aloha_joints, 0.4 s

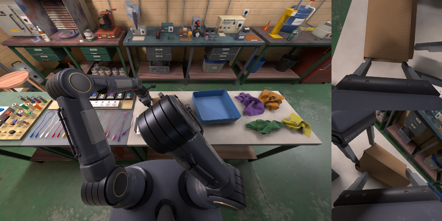R joints -71 59 -58 117 -42 -18 29, 520 -9 114, 71 17 -68, 61 -64 47, 108. L joints 1 45 9 87 -8 43 -67, 549 100 69, 9 -36 -93, -97 -23 0, 88. Torso joints 372. Base. Head 0 54. Camera 42 1 690, 59 0 -81, 0 -100 0
[0.026, 0.793, 0.151, 1.518, -0.143, 0.752, -1.177, 0.80, -1.243, 1.035, -1.015, 2.040, -0.735, -0.320, 0.508, 0.98, 0.372, 0.000, 0.000, 0.000, 0.001, 0.943]

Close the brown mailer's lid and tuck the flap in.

[0.011, 0.821, 0.124, 1.531, -0.163, 0.724, -1.155, 0.80, -1.012, 0.867, -0.719, 1.937, -0.961, -0.043, 0.549, 0.81, 0.371, 0.000, 0.000, 0.000, -0.001, 0.943]
